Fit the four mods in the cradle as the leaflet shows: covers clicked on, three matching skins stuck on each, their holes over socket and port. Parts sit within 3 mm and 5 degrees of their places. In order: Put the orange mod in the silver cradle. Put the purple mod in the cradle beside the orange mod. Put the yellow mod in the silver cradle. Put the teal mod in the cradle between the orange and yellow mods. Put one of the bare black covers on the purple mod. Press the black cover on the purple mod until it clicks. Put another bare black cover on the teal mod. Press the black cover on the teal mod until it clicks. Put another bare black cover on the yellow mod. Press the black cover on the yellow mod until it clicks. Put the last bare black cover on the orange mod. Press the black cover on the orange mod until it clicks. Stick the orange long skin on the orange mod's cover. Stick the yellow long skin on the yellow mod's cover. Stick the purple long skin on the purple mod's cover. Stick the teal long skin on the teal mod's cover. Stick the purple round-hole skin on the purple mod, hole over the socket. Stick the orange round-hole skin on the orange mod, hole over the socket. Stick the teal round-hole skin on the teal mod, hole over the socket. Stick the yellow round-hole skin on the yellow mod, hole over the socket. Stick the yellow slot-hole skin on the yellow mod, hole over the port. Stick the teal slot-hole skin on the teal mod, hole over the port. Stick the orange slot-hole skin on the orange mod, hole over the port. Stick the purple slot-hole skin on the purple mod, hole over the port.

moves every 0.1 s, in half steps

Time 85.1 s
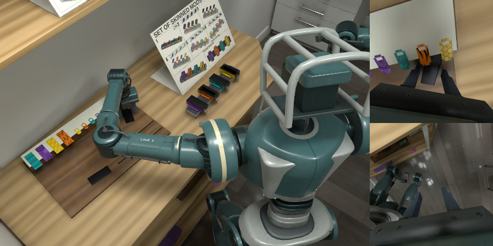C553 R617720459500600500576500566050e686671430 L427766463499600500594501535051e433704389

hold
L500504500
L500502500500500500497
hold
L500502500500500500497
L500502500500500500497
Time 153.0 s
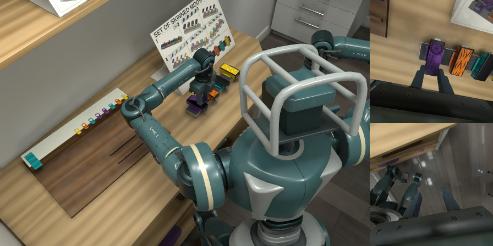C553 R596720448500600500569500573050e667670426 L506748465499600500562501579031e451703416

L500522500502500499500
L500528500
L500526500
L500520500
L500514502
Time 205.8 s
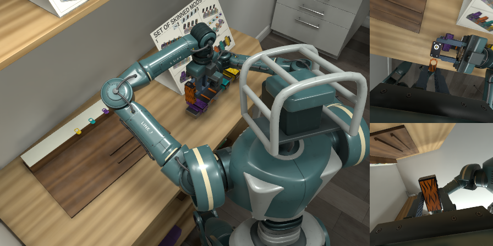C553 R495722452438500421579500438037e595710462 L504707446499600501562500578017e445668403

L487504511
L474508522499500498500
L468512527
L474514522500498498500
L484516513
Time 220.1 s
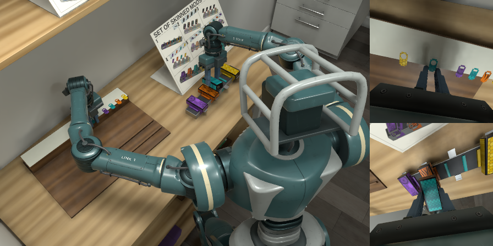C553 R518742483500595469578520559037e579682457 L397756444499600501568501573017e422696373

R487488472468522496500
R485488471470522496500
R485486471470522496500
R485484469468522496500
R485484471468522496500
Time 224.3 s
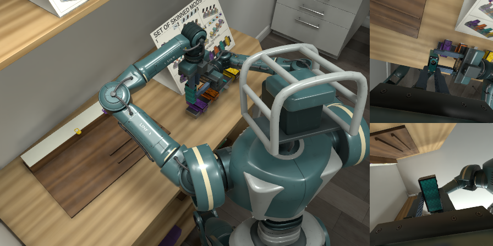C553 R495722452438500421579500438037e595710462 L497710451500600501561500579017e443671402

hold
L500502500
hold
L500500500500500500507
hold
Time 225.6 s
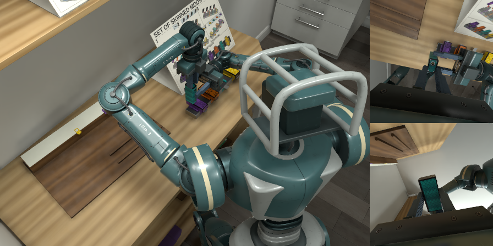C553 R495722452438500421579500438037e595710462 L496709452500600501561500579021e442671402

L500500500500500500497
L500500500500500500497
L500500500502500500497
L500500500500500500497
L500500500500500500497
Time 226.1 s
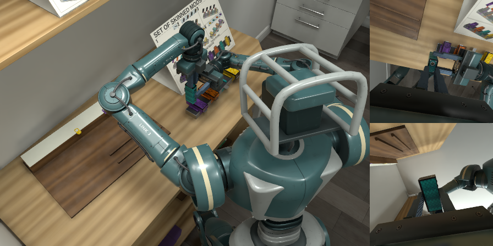C553 R495722452438500421579500438037e595710462 L496709452500600501561499579014e442671402

L500500500500500500497
L500500500500500500497
hold
L500500500500500500497
hold
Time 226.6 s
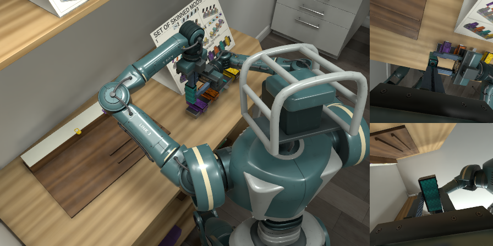C553 R495722452438500421579500438037e595710462 L496709452500600501561499579000e442671402

hold
L500502500
L500508500
L500514500
L500516500
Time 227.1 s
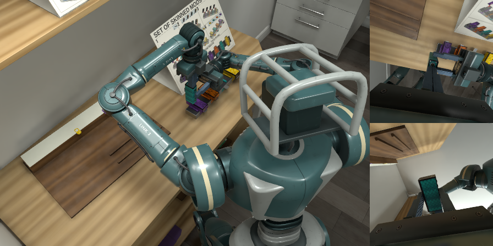C553 R495722452438501421579500438037e595710462 L496711452500600501561499579000e442672402

L500514500
R500496500
R500494500498500501500
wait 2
L500490498
L497476497
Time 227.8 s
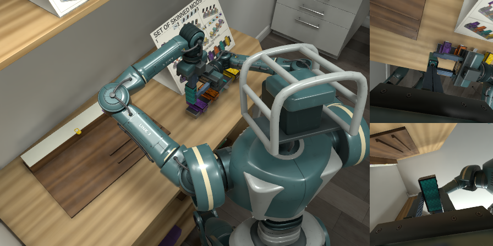C553 R495722452438500421579500438037e595710462 L496711452500600501561499579000e442672402

L479478484e487488478
L456490472500500500524
L429500461
L414504457498500500500
R503504503508494500500 L405516467498502500500
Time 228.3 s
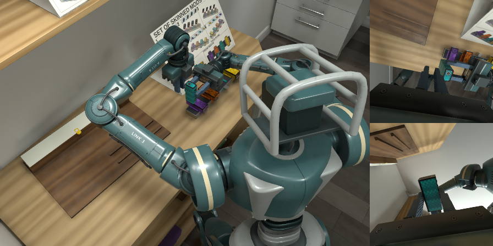C553 R496722452438500422578500438037e595710462 L482708444500600501561500579018e433673391

R508508508516488502500 L404530481
R513512514522484504500 L402536487500502500500
R516516517528482503500 L402538489500504500500
R518514519530480504500 L402536489
R518514519530478504500 L401538491500502500500
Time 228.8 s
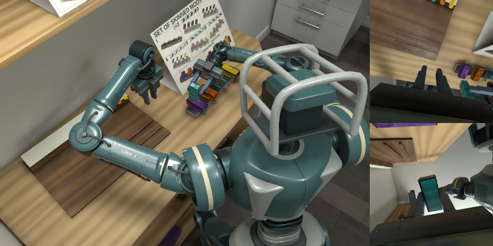C553 R499725456450516415586514452037e588706461 L456718440500600500564499577024e424683375

R518516519530478504500 L401538491500502500500e484520450
R518516519530478504500 L402538489
R517516521530478504500 L403536492501502502500
R515516520530478504500 L403536492500504502500
R517516521531480502500 L401536491500504500500
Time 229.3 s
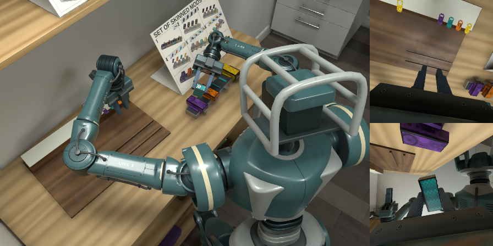C553 R504730462467539414593528476037e576701458 L429728437500600500565500576024e420688365

R517516521531480502500 L401536491
R517516523530478504500 L402538489502502500500
R517514523530478504500 L402538489
R517514523530478504500 L401538491501502502500
R518514525530478504500 L405538492500504502500
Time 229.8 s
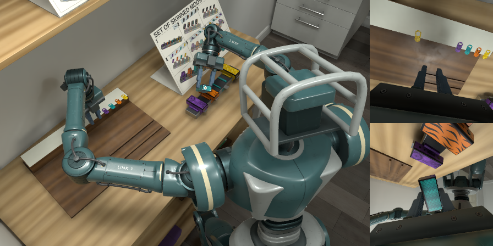C553 R509734468481561423594533504037e569697454 L403738434501600500567499574024e420692362

R516514525530478504500 L413544494e502506517
R516516525530480504500 L425548495502502500500e501506521
R518516527530480504500 L449548497e503506511
R516514527530480504500 L475542500
R516512527530478504500 L491524502
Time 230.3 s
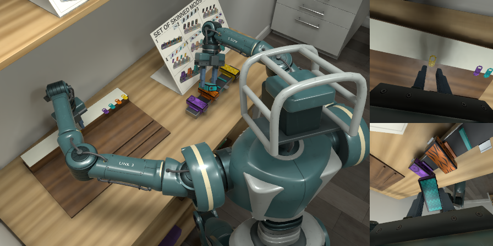C553 R513738475493580440590531531037e570692455 L386750432501600500568499573024e420694366

R516510527530478504500
R515512529530480504500
R513512528530480504500
R513512528530478504500
R513512528530478504500e530468504
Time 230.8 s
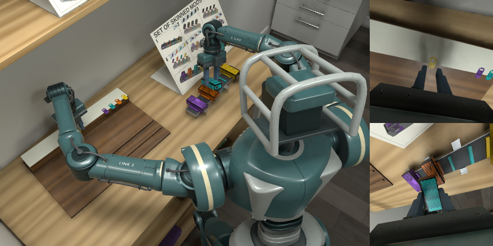C553 R517742482500593464580522556037e577685457 L386751432500600500568500573024e420695366

R515510531530480504500
R515510531530480504500
R516512533530478504500
R521512538530480504500
R528516551524484504500
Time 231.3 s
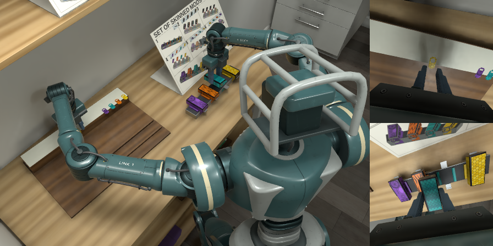C553 R522745491501600492566506575037e585678458 L386751432500600501568499573024e420694366

R534522560518488503500
R527534546510494501500
R514536524
R506524510
hold
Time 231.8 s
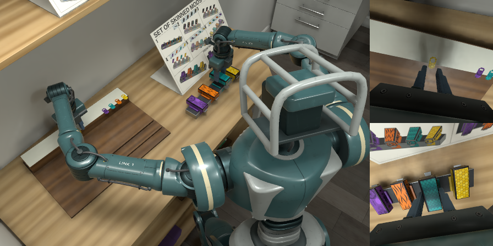C553 R527752500500600500562500578037e588682460 L386751432500600500568499573024e420694366

hold
hold
hold
R500508498497498497500
R502516499493498494500
R500520498496500493500
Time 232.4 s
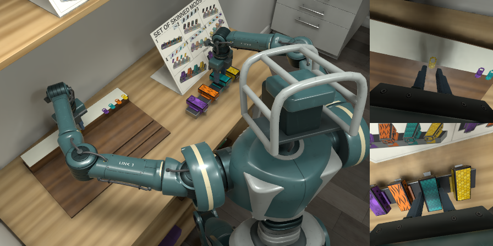C553 R528755500503600497562500579037e586683460 L386751432500600500568499573024e420694366

R500518498497500495500
R500514498
R500514500
R498508501
R495502503
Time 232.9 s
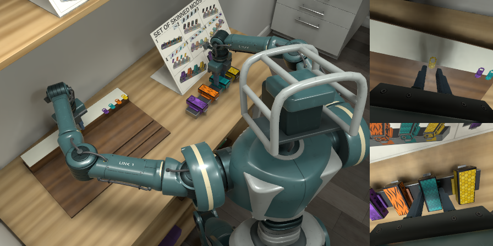C553 R527758500504600497562500579037e584686460 L386751432500600501568499573024e420694366

R498502501502500500500
R500502500503500503500
R500502500503500505500
hold
R500502500501500502500
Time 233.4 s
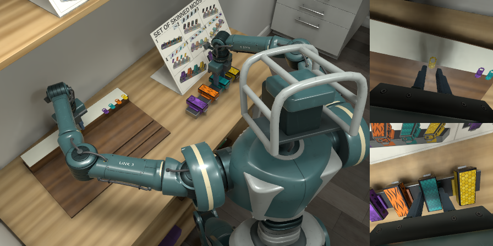C553 R527758500502600499562500579037e586686460 L386751432500600500568499573024e420694366

R502502499503500503500
hold
R500500500
hold
hold
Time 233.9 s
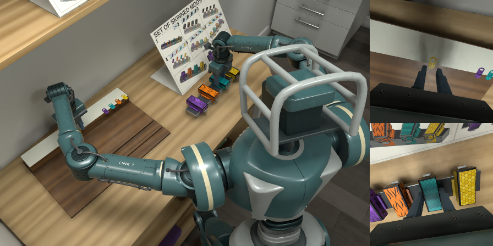C553 R527759500500600500562500579037e587685460 L386751432500600500568499573024e420694366

R500500500500500500513
hold
hold
hold
R500498500
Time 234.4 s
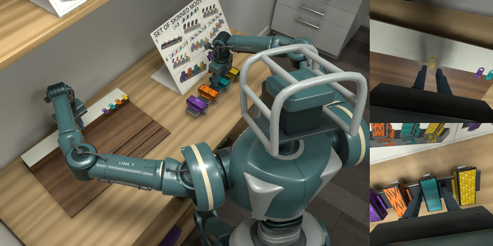C553 R527758500500600500562500579050e587685460 L386751432500600500568499573024e420694366

R500480500
R503462503
R517452521
R533456541
R547476559
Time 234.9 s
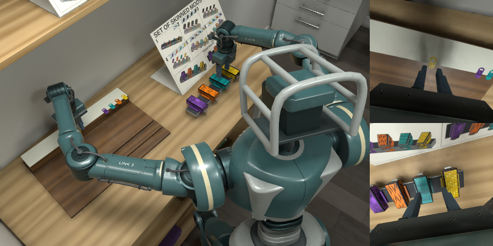C553 R532749506500600500562500579050e589682460 L386751432500600501568499573024e420694366

R550496564
R540514552
R525518533500500500500
R511514515
hold
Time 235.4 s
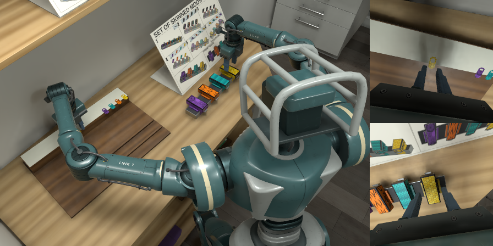C553 R539752516500600500562500579050e589687461 L386751432500600500568499573024e420694366

hold
R500500500
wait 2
R500514500 L502512500500500502500
R500526498 L502522499
R500532498 L500524498
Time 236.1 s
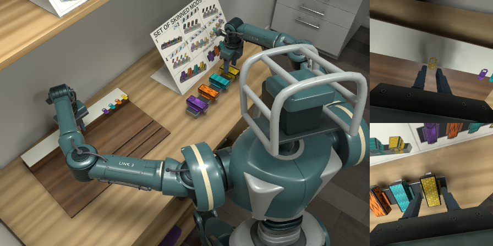C553 R540755516500600500562500579050e589688461 L386754432499600500568500573024e420695365

R500526500 L499518498
R500514500
L500504500
hold
R500500500500500500460 L500500500500500500497
R500500500500500500460
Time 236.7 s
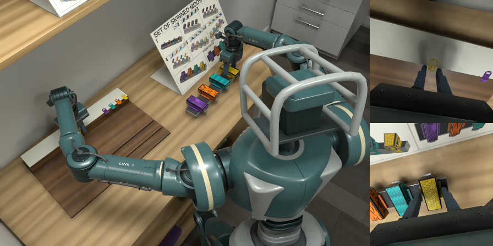C553 R540758516500600500562500579046e589690461 L386756432499600500568500573024e420696365

R500500500500500500460
R500500500500500500462 L500500500500500500497
hold
L500500500500500500497
hold
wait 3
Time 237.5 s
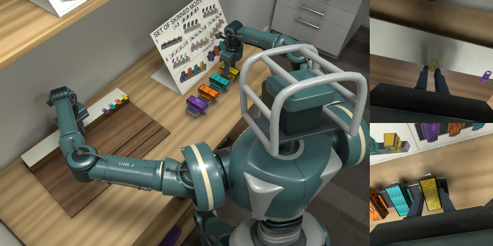C553 R540758516500600500562500579037e589690461 L386756432499600500568500573017e420696365

R500478500
R497454495
R480444472
R462450445e508448492
R450462423498500500500
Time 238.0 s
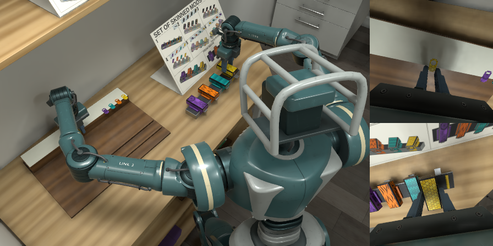C553 R534747508500600500562500579037e591682461 L386756432499600500568500573017e420696365

R442474411496504499500 L500500500
R444482413486510498500
R452482422476516498500
R464484437468520498500
R473488452468522496500
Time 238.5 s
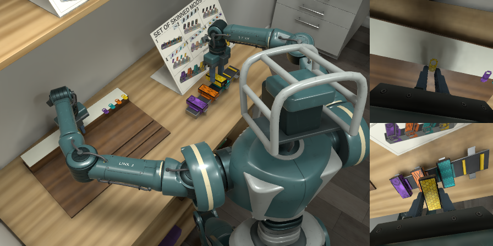C553 R522742488501598481571512569037e585678458 L386756432499600500568500573017e420696365

R480488464468522496500
R484488467468522496500
R483488469468522496500
R483490471468522496500
R483488471468524496500
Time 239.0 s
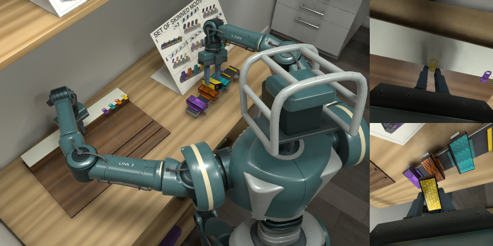C553 R517739479498589454584526547037e576685457 L386756432499600500568500573017e420696365

R485488471470522496500 L500496500
R485486471470522496500 L502474500
R483486471468522496500 L510450501
R483486471468522496500 L542440498
R483486471468522496500 L575442498
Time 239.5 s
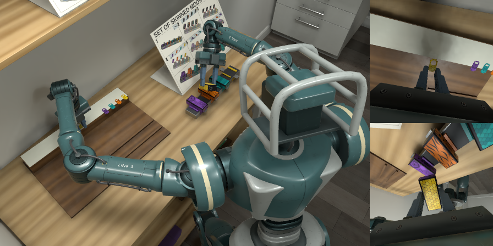C553 R512735472489572432593533519037e570692454 L392746432499600501568500573017e420694363

R482486473470522496500 L594450497498498501500
R482486475469522498500 L600456497
R482484475468522498500 L602460497498496500500
R482484475468522496500 L604458498
R480484474468522496500 L604460498500498498500
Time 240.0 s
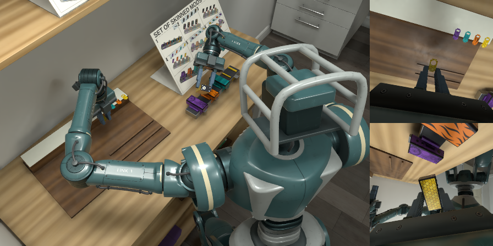C553 R507731465475551418595531490037e572698456 L418734432498600500567501575017e419691358

R481484477468524496500 L604460498500498498500
R481484477468524496500 L603460500499498498500
R481484477468522496500 L603460500499498498500
R481486477468522498500e538514514 L603460500498498500500e507474531
R479484478469522498500e538512512 L604460498498498500500
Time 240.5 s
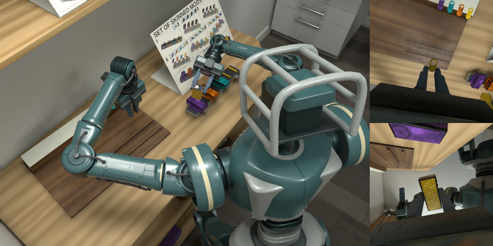C553 R502727458458526413590521463037e582702460 L446723432498600500565501576017e420687363

R480484480470522496500 L602458497
R480484480468522496500 L602460497500498498500
R482486481468524496500 L601460499500496500500
R482486481470522496500 L601460499
R485488486476518498500 L601460499498498500500
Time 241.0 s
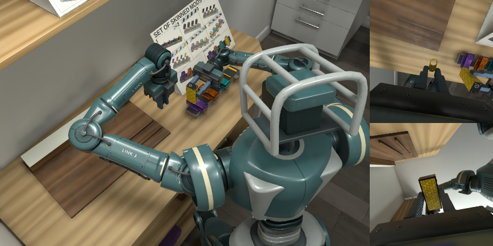C553 R497723453442504419581504442037e593707462 L473712432498600500563501577017e425679377

R490492491484512498500 L599462501499498498500
R495494495492506500500 L598466511
L595474522500498498500e553458567
R500500500 L583488540
L567502552
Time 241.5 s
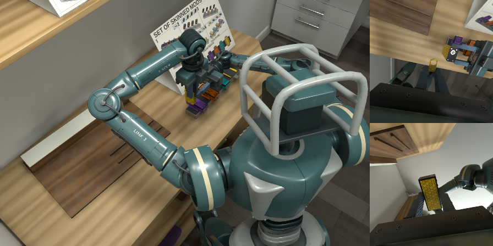C553 R496722452438500421579500438037e595709462 L498705438499600500562501578017e437669394

L551510552
L537510542500500500500
L519504523
hold
hold
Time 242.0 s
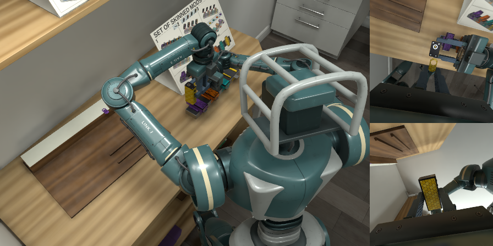C553 R496722452438500421579500438037e595709462 L504707445499600500562501578017e445668403

hold
L500500500
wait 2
L485504511
L470508519502500499500
L468512521
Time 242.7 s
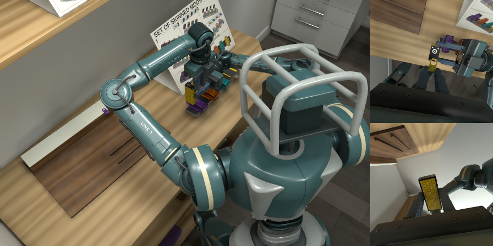C553 R496722452438500421579500438037e595709462 L501708448499600501562500578017e444669402

L473514518
L485514511
R500500500 L495514503
L500508500
hold
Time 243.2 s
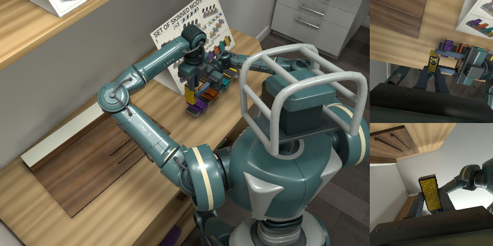C553 R496722452438500421579500438037e595709462 L497711450500600501562500578017e442671402

L500500500
L500500500500498500507
hold
L500500500500500500500
hold
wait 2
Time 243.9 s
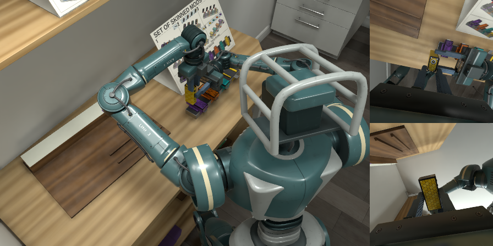C553 R496722452438500421579500438037e595709462 L497711450499600501562500579024e442671402

L495494505
L489488510500500500497
L490488506
L498496501500500500497
L500500500
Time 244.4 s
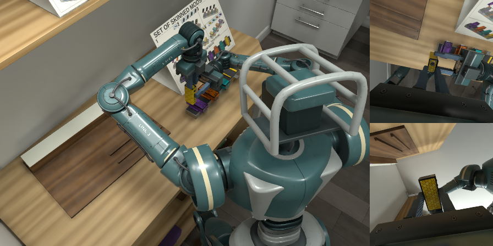C553 R496722452438500421579500438037e595709462 L496709451500600501562500579018e442671401

L500500500500500500497
hold
L500500500500500500497
hold
L500500500500500500497
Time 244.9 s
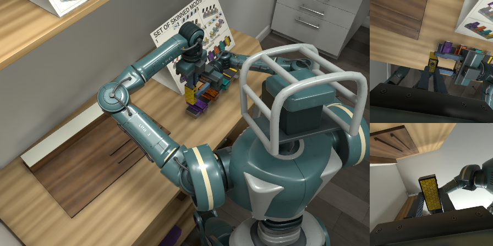C553 R496722452438500421579500438037e595709462 L495709451500600501562500579008e442671401

hold
L500500500500500500497
hold
hold
L500508500
